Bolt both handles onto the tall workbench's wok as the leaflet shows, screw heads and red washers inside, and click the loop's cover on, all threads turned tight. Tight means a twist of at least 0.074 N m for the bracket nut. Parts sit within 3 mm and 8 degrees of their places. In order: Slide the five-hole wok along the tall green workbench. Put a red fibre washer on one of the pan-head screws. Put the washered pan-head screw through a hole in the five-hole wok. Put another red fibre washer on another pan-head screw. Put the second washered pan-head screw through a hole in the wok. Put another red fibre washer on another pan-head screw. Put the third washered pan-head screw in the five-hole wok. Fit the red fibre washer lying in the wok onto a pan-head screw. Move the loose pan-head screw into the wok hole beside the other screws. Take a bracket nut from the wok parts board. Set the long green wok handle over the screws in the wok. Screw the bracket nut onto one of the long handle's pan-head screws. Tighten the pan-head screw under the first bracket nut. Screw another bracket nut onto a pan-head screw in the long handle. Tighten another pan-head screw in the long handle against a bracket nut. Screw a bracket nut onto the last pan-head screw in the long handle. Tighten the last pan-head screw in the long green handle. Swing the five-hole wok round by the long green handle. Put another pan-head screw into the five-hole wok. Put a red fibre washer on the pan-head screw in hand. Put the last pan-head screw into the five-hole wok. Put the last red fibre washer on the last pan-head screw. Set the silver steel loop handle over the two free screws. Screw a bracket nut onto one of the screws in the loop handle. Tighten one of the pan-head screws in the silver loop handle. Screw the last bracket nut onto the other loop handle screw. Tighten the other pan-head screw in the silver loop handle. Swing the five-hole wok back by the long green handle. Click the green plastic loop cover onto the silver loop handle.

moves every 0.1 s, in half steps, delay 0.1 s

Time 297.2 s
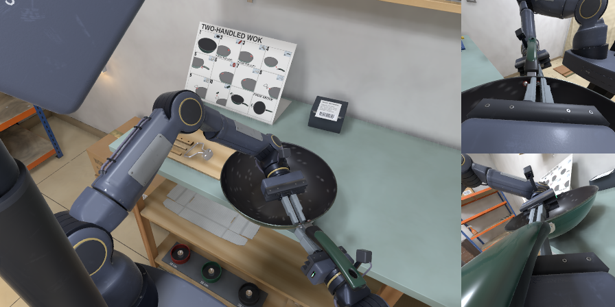C542 R538667366453502588583535543007e592618258 L539663368528522406404504472008e467601397

R491494506490488532500
R493494505494492521500
R493494507497498507500 L500500488499502496500
R495494507504504489500 L500500488505508483500
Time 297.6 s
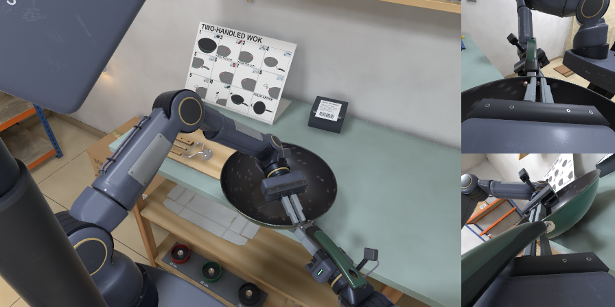C542 R538667366447497585571553546007e592615264 L539663368528522407404504472008e467601397

R495496507510510476500 L498500488510514466500
R495496507512512467500 L498500488513518457500
R495496507510512468500 L498500488510518455500
R495496507506508479500 L498500488507512470500
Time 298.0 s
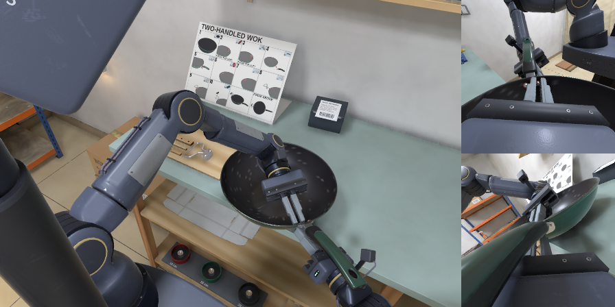C542 R538667366451500587580540544007e592617260 L538663368525523406405524480008e466602398

R493494507503502493500
R493494505498496511500
R493494505492490526500
R493494505490488532500
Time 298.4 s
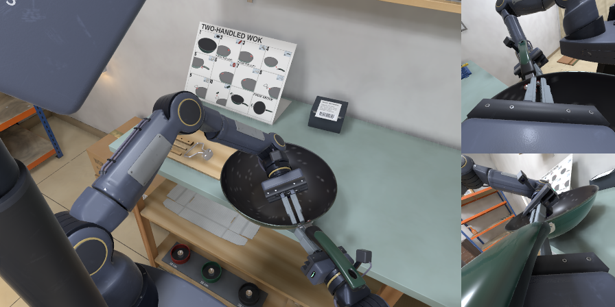C542 R538667366454502589583535543007e592617258 L538663368524524406408536486008e466603398

R493494507490488532500
R493494507494492521500
L500500488500502498500
R495494507504504491500 L498500488503508483500
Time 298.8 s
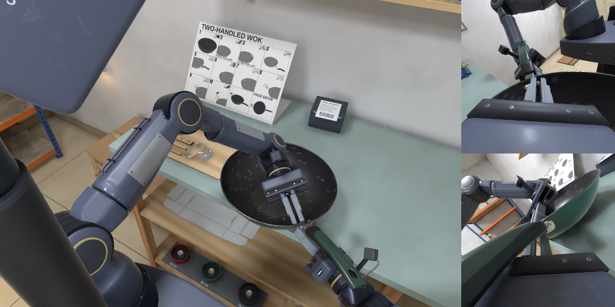C542 R538667366447498585571553546007e592614264 L538663368524524406408536486008e466603398

R496496509510510476500 L498500488508514466500
R496496509512514467500e499526470 L496500489512518455500
R495496507510512468500e497530470 L496502489513518457500
R495496507508508478500 L498500488507512472500
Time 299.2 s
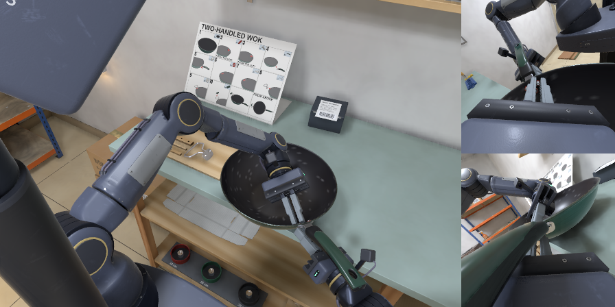C542 R538667366451500587580541544007e592616260 L538664368522525406416554495008e466604399

R495494507503502493500 L500500488502506487500
R495494507498496513500
R493494505492490526500
R493494505490488532500
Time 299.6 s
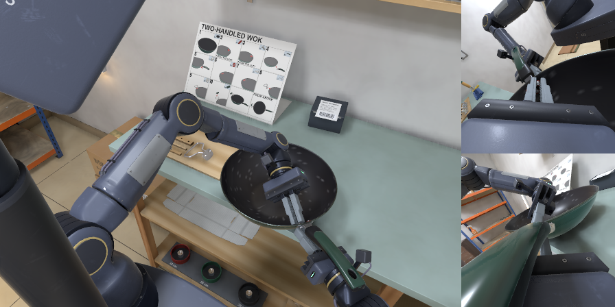C542 R538667366454502589583535543007e592618258 L538664368520526406423564501008e466604399

R493494505490488532500 L498500488
R493494507494492521500
hold
hold
